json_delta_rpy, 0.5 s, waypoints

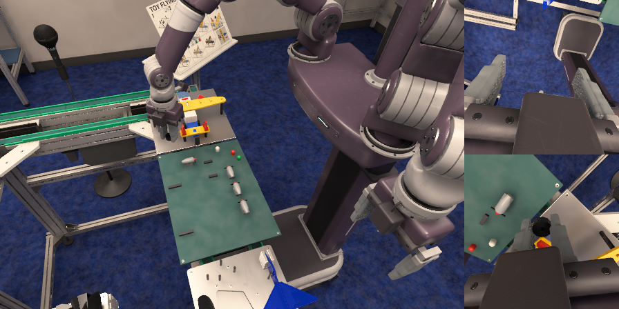R 520 -151 1030, 1 0 -100, 78 -62 1, 25. L 251 400 1234, 0 0 -100, 0 -100 0, 94. Base. Camera 563 522 1685, -23 -62 -75, -95 32 3

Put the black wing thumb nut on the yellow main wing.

{"right": {"position": {"x": -59.6, "y": -101.6, "z": 13.6}, "rotation": {"roll": 0.1, "pitch": 1.0, "yaw": 26.1}, "grip": 0.21}, "left": {"position": {"x": 0.4, "y": -0.8, "z": 0.3}, "rotation": {"roll": 0.1, "pitch": -0.1, "yaw": 0.0}}, "base": {"forward": 0.0, "left": 0.2, "turn_left": 0.0}}
